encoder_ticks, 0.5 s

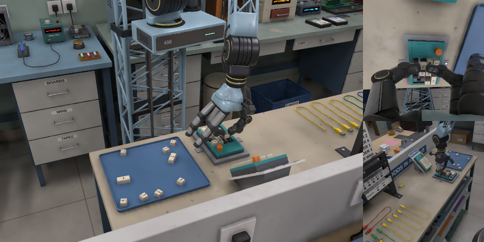R joints -11 39 -23 117 21 28 72, 631 -102 58, -1 -8 -100, -14 -99 9, 10, tips 0 -19 158, 30 115 165, 0 15 160, -30 115 164. Torso joints 563. Camera 1317 -691 686, -71 44 -55, 52 86 1
1922,2495,1784,3375,2284,2365,2872,10,0,-19,158,30,115,165,0,15,160,-30,115,164,563

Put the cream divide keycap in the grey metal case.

1924,2499,1787,3374,2284,2361,2868,7,0,-17,157,30,120,161,0,13,159,-30,115,164,563
